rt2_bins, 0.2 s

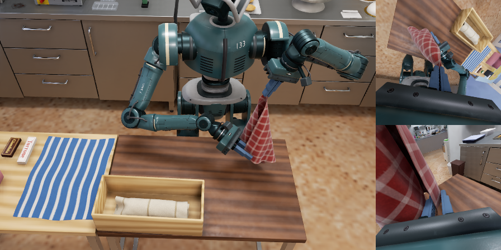R 422 83 150, 52 78 -35, 83 -56 0, 14. L 376 113 415, -3 -38 -93, 19 -91 36, 1. Base. Camera 1245 -200 1171, -69 4 -72, 5 100 1

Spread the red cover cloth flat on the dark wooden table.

0 128 128 128 128 128 128 222 128 128 128 128 128 128 254 128 128 128
